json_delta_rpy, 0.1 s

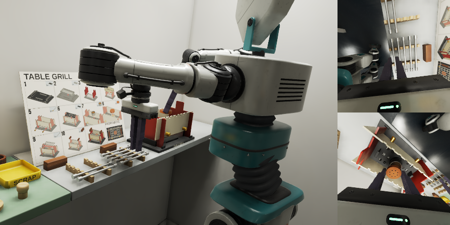R 466 31 152, 22 22 -95, -71 71 0, 56. L 305 296 62, -1 0 -100, 96 27 -1, 14. Base. Camera -436 818 397, 73 -65 -21, -64 -76 12

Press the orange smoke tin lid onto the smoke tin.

{"right": {"position": {"x": -0.7, "y": 0.6, "z": -0.8}, "rotation": {"roll": 0.1, "pitch": 0.0, "yaw": 0.1}, "grip": 0.36}}
